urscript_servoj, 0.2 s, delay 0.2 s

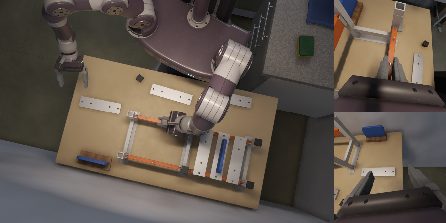R joints 51 29 31 113 98 44 9, 393 -353 167, 64 30 -70, 42 -91 0, 94. L joints 1 22 46 110 103 40 2, 361 54 135, 17 -62 -77, -97 -26 0, 15. Torso joints 781. Base. Camera 469 140 1522, -11 -6 -99, -47 89 0
servoj([0.8846, 0.5120, 0.5449, 1.9735, 1.7085, 0.7686, 0.1556]) # right
rq_move(0) # right
servoj([0.0136, 0.3907, 0.8052, 1.9193, 1.7915, 0.6899, 0.0324]) # left
rq_move(214) # left
set_torso([0.781])
set_base([0.000, 0.000, 0.0000])

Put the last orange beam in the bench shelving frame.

servoj([0.8841, 0.5123, 0.5445, 1.9732, 1.7082, 0.7684, 0.1569]) # right
servoj([0.0116, 0.3906, 0.8081, 1.9179, 1.7965, 0.6894, 0.0287]) # left
rq_move(162) # left
set_base([0.000, 0.000, 0.0002])
